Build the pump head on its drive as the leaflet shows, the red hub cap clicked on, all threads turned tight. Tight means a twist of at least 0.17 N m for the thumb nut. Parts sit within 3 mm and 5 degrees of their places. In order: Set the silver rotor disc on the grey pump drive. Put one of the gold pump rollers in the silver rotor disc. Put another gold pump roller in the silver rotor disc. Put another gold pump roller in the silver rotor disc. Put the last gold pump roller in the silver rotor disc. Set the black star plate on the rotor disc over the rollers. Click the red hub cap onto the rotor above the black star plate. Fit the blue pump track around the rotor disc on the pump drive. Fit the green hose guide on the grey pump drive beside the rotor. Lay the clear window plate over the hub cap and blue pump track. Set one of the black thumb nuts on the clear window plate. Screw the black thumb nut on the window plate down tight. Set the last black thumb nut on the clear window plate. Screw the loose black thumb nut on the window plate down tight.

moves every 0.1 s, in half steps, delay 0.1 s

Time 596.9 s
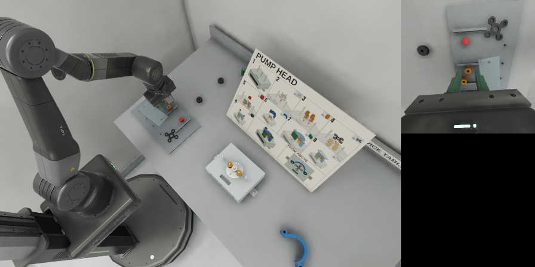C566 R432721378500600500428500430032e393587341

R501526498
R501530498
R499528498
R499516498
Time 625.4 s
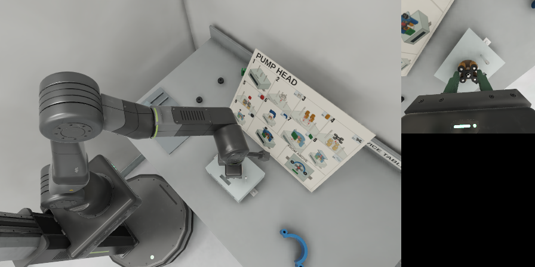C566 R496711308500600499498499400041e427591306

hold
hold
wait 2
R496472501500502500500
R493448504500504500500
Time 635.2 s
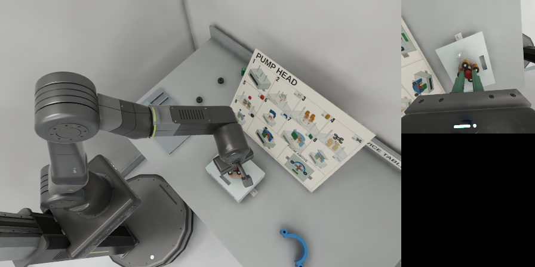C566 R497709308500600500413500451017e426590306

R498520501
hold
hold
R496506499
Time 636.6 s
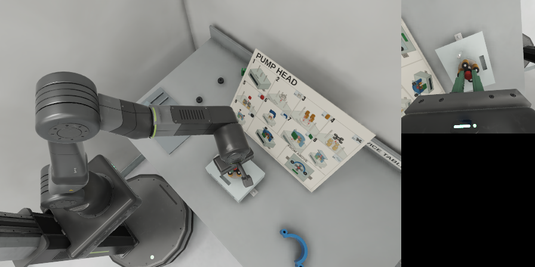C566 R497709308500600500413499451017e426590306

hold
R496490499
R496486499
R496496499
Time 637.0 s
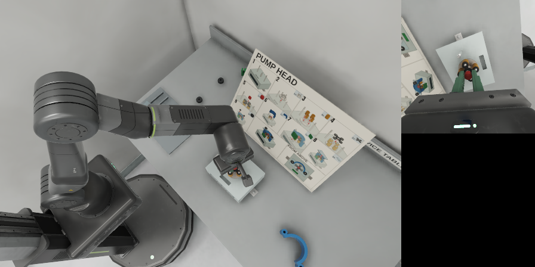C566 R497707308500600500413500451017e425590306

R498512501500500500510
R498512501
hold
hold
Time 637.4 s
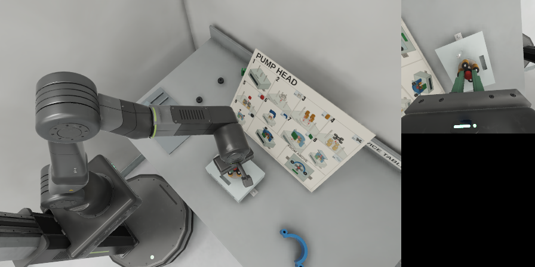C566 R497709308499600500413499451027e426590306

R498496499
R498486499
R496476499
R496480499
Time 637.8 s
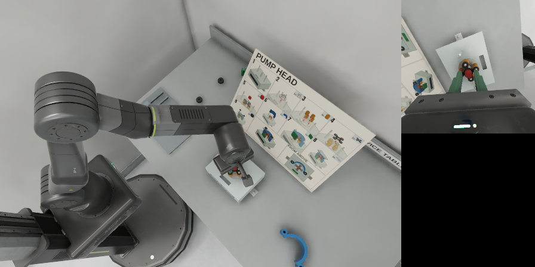C566 R497707308499600500413499451027e425590306

hold
hold
R498500501500500500473
hold
hold
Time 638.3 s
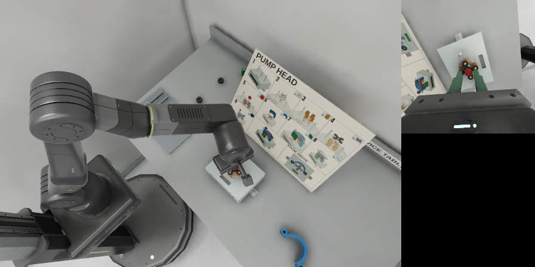C566 R496706308499600500413499451027e424589305

hold
hold
hold
hold
R498502499
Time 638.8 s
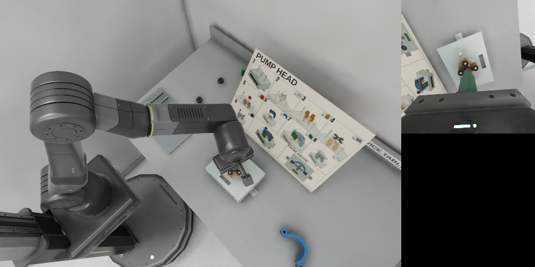C566 R496706308499600500413499451000e424589305

R498508499
R498516499
R496522499
R496532499
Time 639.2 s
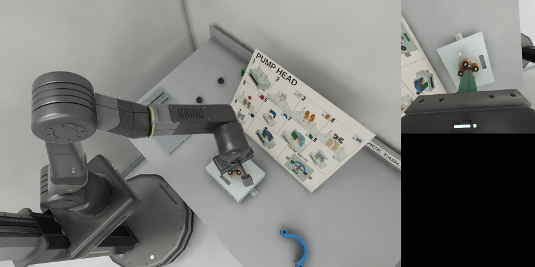C566 R497707308500600500413500451000e425589305

R496542499
R496542499
R496540499499500502500
R496530499
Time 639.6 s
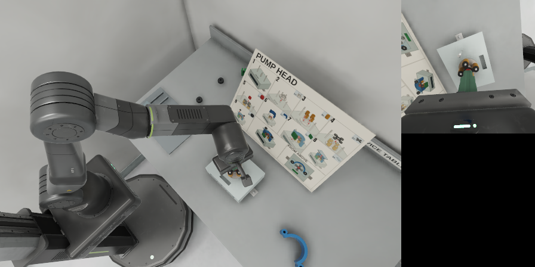C566 R497707308501600500413501451000e426590306

R496520499
R496506499
R496494499499500502529
R496490499
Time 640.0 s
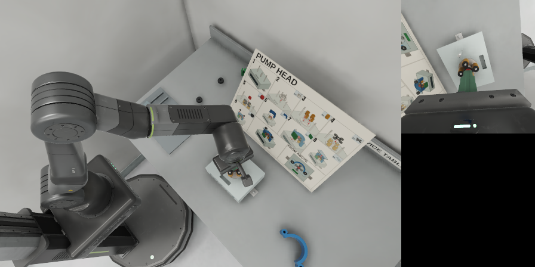C566 R497707308500600500413500451000e425590305

hold
hold
hold
hold
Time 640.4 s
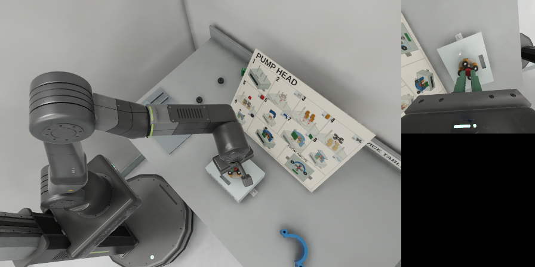C566 R496706308500600500413500451023e424589305

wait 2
R498500501
R498510501
R498518499
R498512499
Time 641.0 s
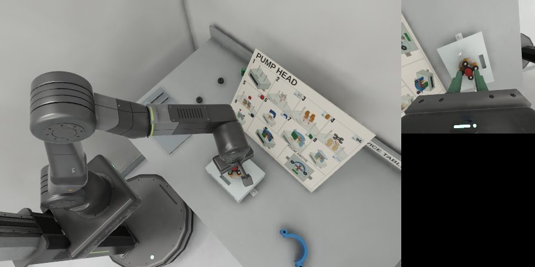C566 R496706308500600500413500451029e425589305

hold
hold
R496498499500500500471
hold
hold
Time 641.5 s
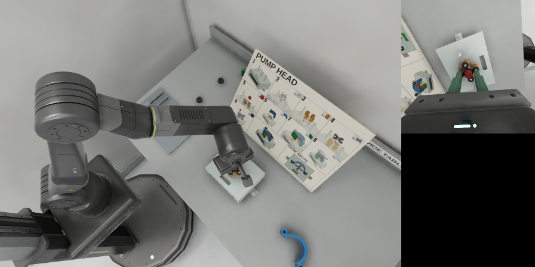C566 R497709308500600500413500451029e426590306

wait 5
R498496501
R498494501
hold
hold
R498494501501500498511
hold
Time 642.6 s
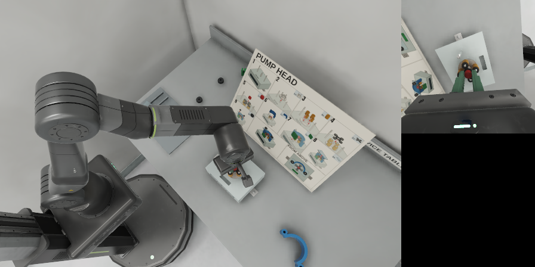C566 R497709308499600500413499451017e426590306

R498494501500500500500
hold
hold
hold
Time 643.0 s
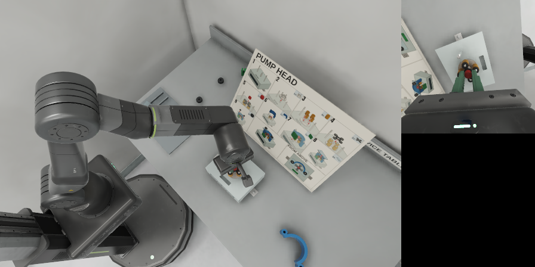C566 R497709308500600500413499451017e426590306

R496498499
hold
hold
hold
R499472498
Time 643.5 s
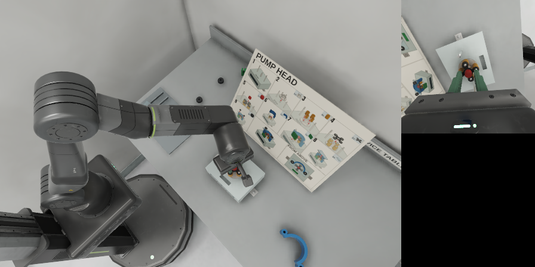C566 R497708308500600500413500451028e425590306

R505448491
R522450471501502498500
R543472449500504500500
R558496431500506500500
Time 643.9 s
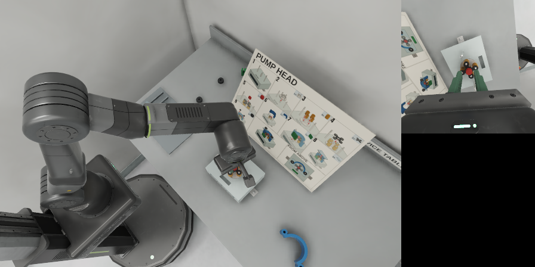C566 R498701306500600500413500451028e423588303

R567512421500506500500
R570520417500506500500
R570522417500506500500
R567520419498506499500
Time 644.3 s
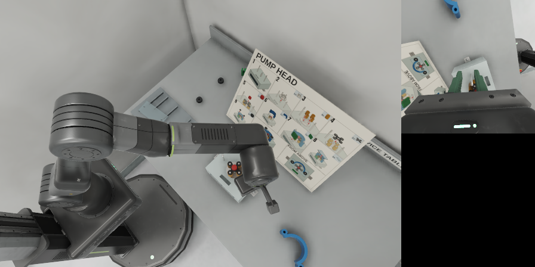C566 R511701291500600500411500455028e434595297

R567520419499506498500
R567520419499506498500
R567522419500506500500
R566520423500506500500
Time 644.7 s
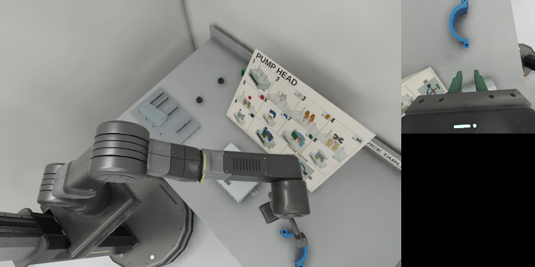C566 R527706273500600500409500459028e447608288

R562518425
R550516437499504498500
R540518451499504498500
R527520468
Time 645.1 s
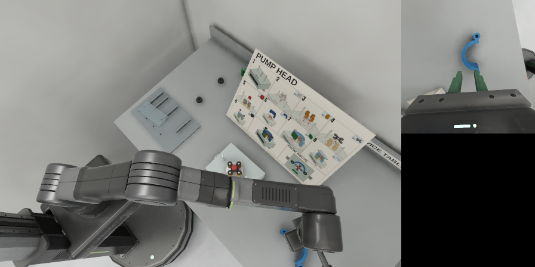C566 R541711256499600500407499463028e458623280

R515524481501502498500
R505516491
R499508498
hold
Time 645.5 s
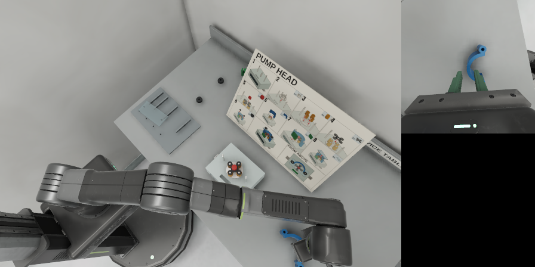C566 R547716250500600500406500465028e462631277

hold
R498498499
hold
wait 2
R496512501
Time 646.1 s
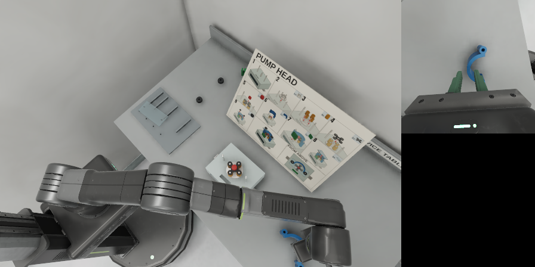C566 R547717250500600500406500465028e462631277

R496526501
R496532501
R498528499
R496516499
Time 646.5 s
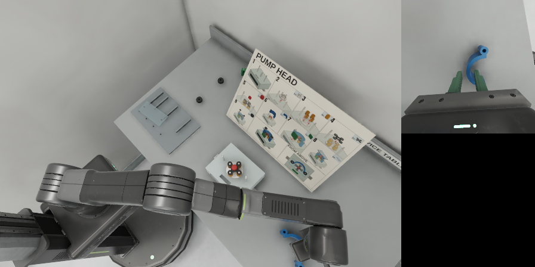C566 R547722250500600500406500465028e463633277

hold
hold
R498496501500500500472
hold
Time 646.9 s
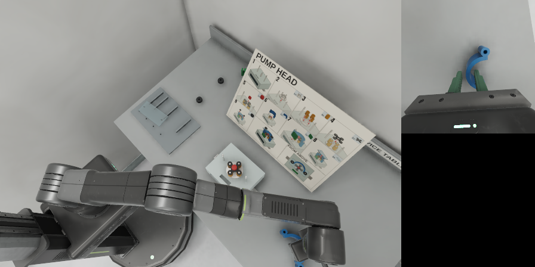C566 R547724250500600500406500465028e463634277

R498498499
hold
hold
hold
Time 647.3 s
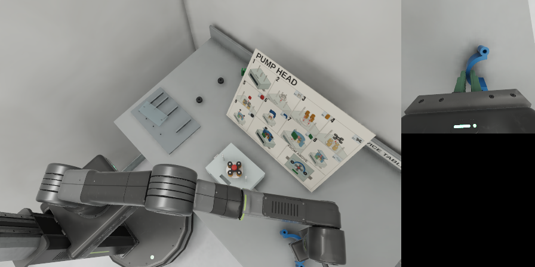C566 R547724250500600500406500465010e463634277

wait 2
R495470503
R492442508500498500500
R484418523500492500500
R473414538500488500500
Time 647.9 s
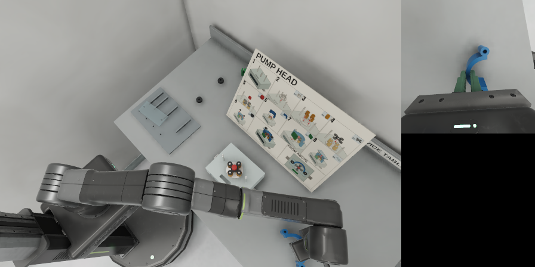C566 R546718250500600500407500464010e462631277

R460418556500486500500
R451430568500486500500
R446444577500486500500
R443456582499486502500
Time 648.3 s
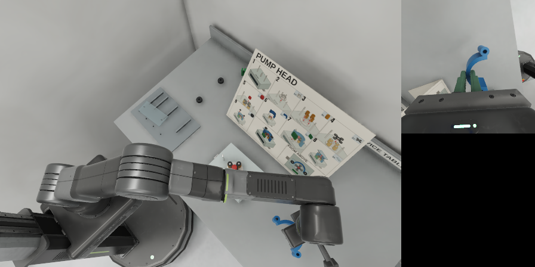C566 R539702262500600500411500455010e453615284

R440464585499486502500
R440468585500486500500
R440468585500486500500
R440468585502488501500
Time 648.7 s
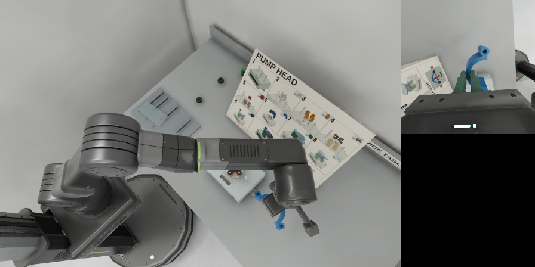C566 R527694280500600499416500446010e441601293

R439468587502488501500
R440468585500486500500
R443472580499486502500
R449476573499488502500
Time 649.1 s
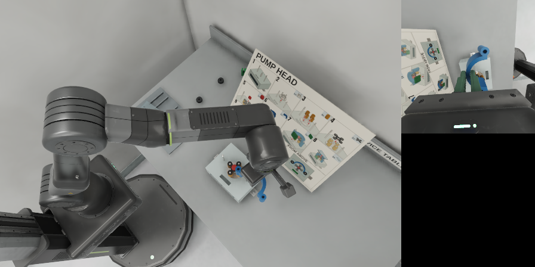C566 R514687299501600500422500438010e428591300

R457490561502490501500
R465504546502492501500
R477522531500494500500
R487532517500496500500
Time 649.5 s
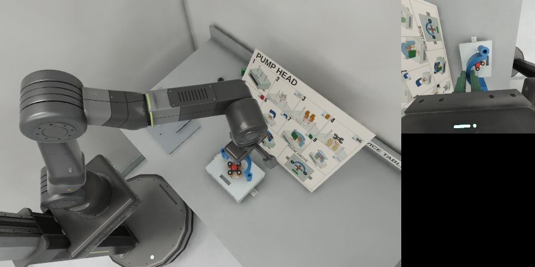C566 R505685311500600500427500432010e421587305

R492526506
R496510501
hold
R498498499
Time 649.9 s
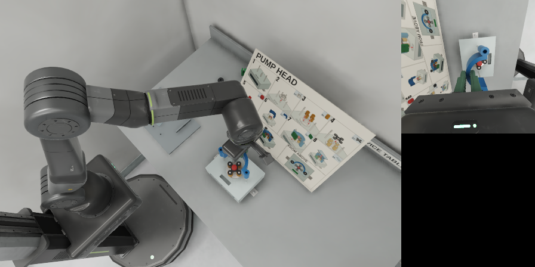C566 R503691314500600500428500430010e422588307

hold
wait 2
R498504501500502500500
R498512501500504500500
R496516499
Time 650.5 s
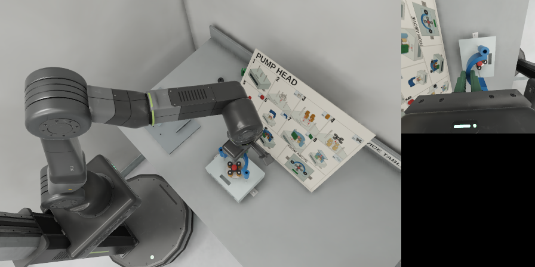C566 R504692315500600500428500431010e422588307

R496516499
R496524499
R498536499
R498540499
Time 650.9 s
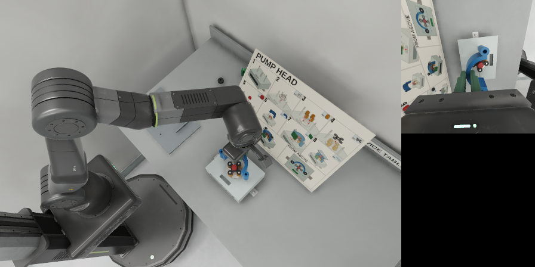C566 R503696314500600500427500432010e424589307

R496540499
R496540501
R498538501
R498524501
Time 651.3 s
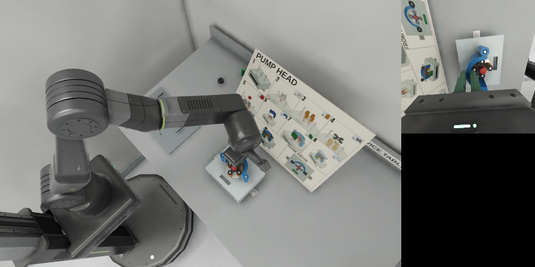C566 R503706315500600500427500432010e428592309

R496510499
hold
R498498499
hold
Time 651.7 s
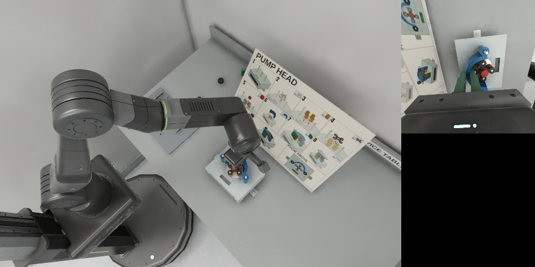C566 R503709314500600500427500432010e430594309

hold
R498500499500500500510
R498500499500500500509
hold
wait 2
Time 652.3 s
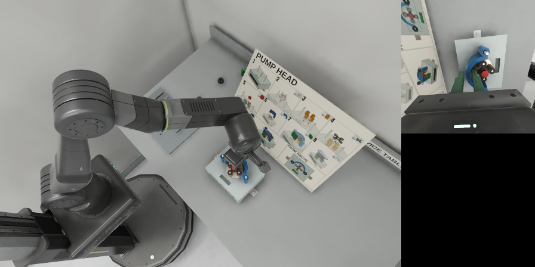C566 R504709314499600500427500432019e430594309

R496496501
hold
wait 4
R498470501
R494442507499498498500
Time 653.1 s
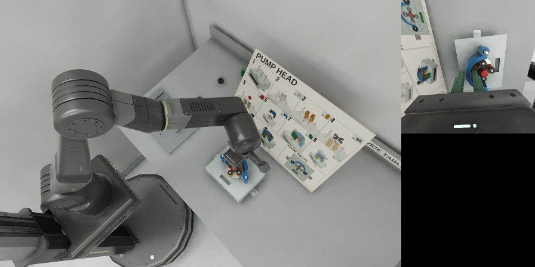C566 R503709314499600500427500432019e430594309

R477432523498494493500
R461442543498488491500
R446464562497484489500
R438490577497484489503
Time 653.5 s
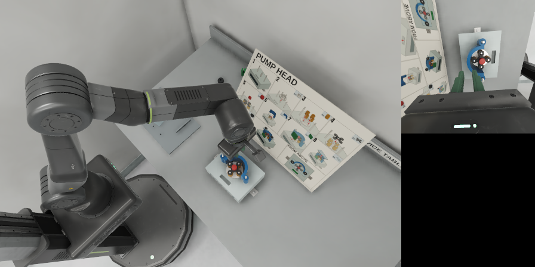C566 R501698318503600499429501429019e420587309

R439508589497484489500
R450518594495484488504
R469522599495484488500
R485524604495484488500
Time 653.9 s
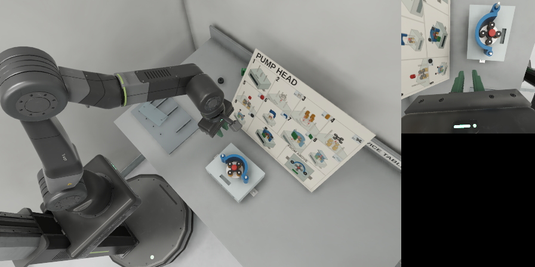C566 R488697336512599497439505421019e410584316

R501524606495484486500
R511524606495484488500
R518522604495484488500
R524522604495484488503
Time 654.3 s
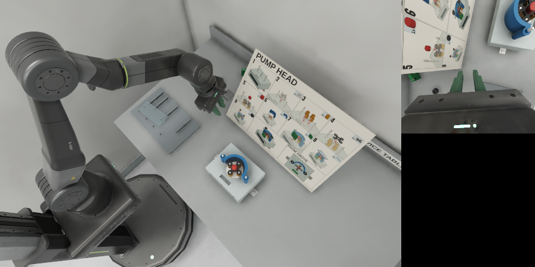C566 R487703361522597494451506413023e411589330

R531522601495484488500
R535522601493484488504
R535520601493484488500
R535520601493486488500
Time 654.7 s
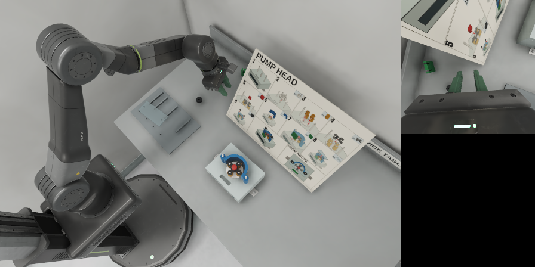C566 R492707381530595493461505408027e415599344

R536520597493486488500
R534520590492486490500
R527518576494488492500
R521518560496490493500
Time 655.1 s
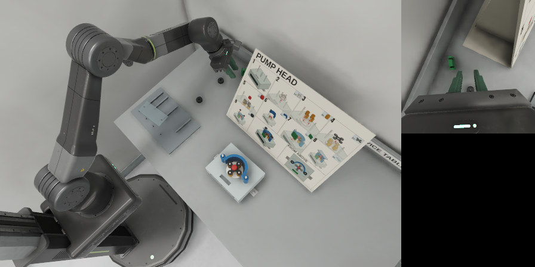C566 R501713406540591490473502404027e418614358

R514520539498492493500
R508522523499496496500
R504516509501498498500
R502510501
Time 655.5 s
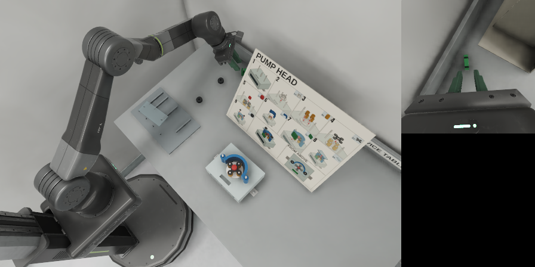C566 R505718416544589490478500403027e420623365

hold
R499498498
hold
hold
hold
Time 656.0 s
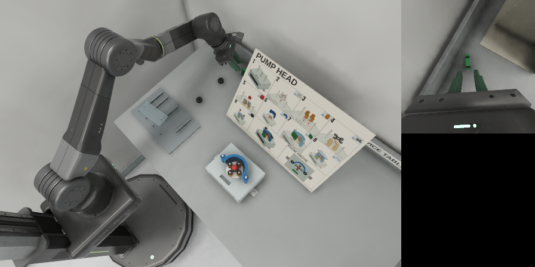C566 R505719416544589490478500402027e420624365

hold
hold
R501498496
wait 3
R507514496
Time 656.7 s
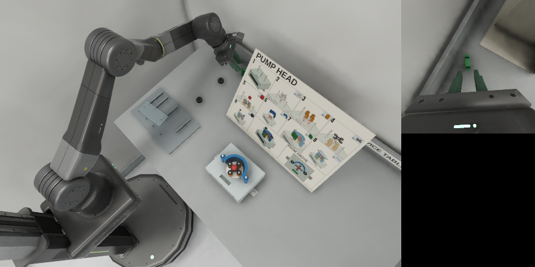C566 R505719416544589490478500402027e421624365

R514530493
R519536493
R516530494
R507516496
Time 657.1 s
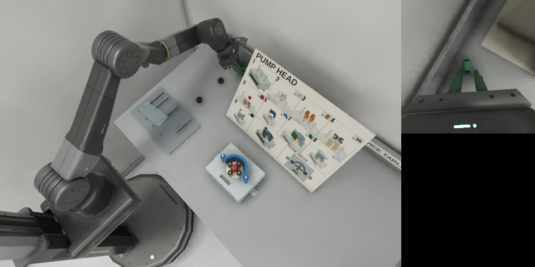C566 R509725415544589490478500402027e423628366

hold
R498498499
R498498499500500500473
hold
hold
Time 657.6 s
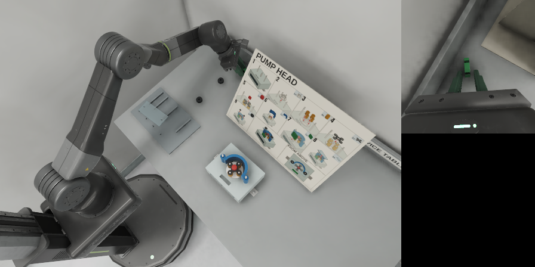C566 R509727415544589490478500402027e424629366

hold
hold
hold
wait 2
R494478492
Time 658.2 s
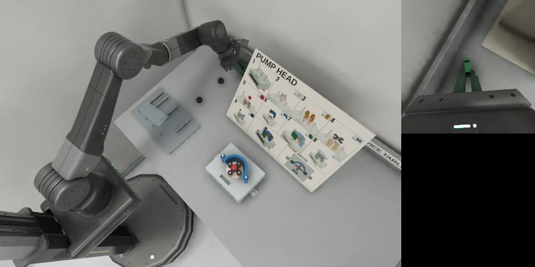C566 R509727415544589490478500402012e424629366

R484460483500502500500
R463454467500506500500
R445460450499510502500
R432464438499512502500
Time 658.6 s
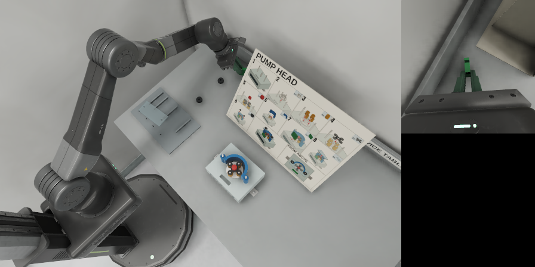C566 R505720411544589489476500403012e421622363

R428466431499512502500
R432464424499512502500
R439462417501514502500
R452460410500514500500
